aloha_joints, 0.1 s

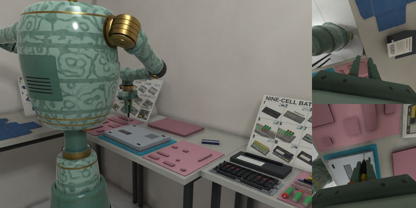R joints 61 7 -86 72 90 -97 -155, 441 -2 119, 1 -1 -100, 95 -33 1, 14. L joints 42 90 -71 131 90 -79 18, 264 387 199, 1 0 -100, 76 64 1, 22. Torso joints 468. Base. Camera -842 -786 506, 88 42 -22, 43 -90 1
[0.730, 1.563, -1.242, 2.280, 1.566, -1.372, 0.318, 0.20, 1.072, 0.116, -1.508, 1.253, 1.564, -1.690, -2.703, 0.12, 0.468, 0.000, 0.000, 0.000]

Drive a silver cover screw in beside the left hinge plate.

[0.730, 1.563, -1.242, 2.281, 1.565, -1.372, 0.319, 0.20, 1.074, 0.122, -1.508, 1.266, 1.567, -1.693, -2.695, 0.00, 0.468, 0.000, 0.000, 0.000]
